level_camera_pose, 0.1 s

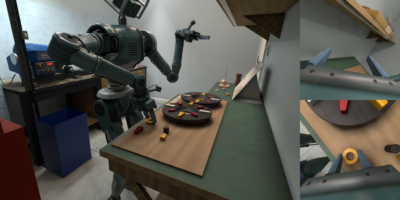R 6 344 767, 29 93 21, 59 0 -81, 47. L 295 -60 1067, 40 7 -91, -89 -22 -41, 110. Base. Camera 1228, 0 31 95, 100 -1 0
R502586442529593521559500419047 L574485517540507409411478459110 B500500500

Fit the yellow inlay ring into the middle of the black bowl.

R502585442529593521559500419037
